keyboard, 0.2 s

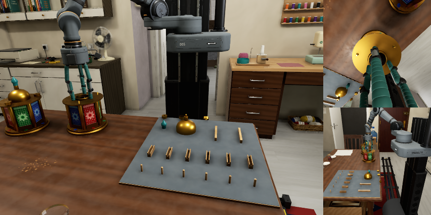R -349 281 874, 0 100 0, -93 0 36, 66. Base. Camera 430, -1 37 93, 100 4 0

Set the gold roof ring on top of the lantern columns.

> f1 s1 z11
